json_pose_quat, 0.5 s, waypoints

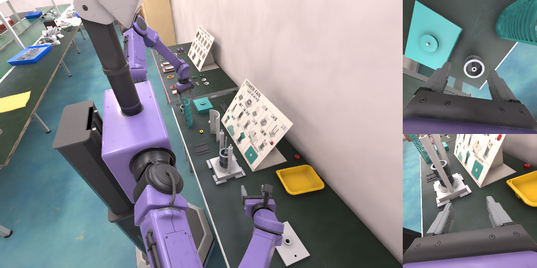R 388 -207 120, 31 83 -46, 94 -34 0, 68. L 330 534 103, 1 -3 -100, -95 -30 0, 78. Base. Camera 113 -530 812, 19 70 -69, 94 -33 -7
{"right": {"position": [0.388, -0.207, 0.120], "rotation": [0.296, -0.702, -0.490, -0.424], "gripper": 0.068}, "left": {"position": [0.330, 0.534, 0.103], "rotation": [0.007, 0.805, -0.593, 0.012], "gripper": 0.078}, "base": [0.000, 0.000, 0.000]}

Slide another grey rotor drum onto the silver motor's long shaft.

{"right": {"position": [0.391, -0.255, 0.111], "rotation": [0.252, -0.747, -0.417, -0.452]}, "left": {"position": [0.310, 0.548, 0.091], "rotation": [0.003, 0.796, -0.606, 0.000]}}
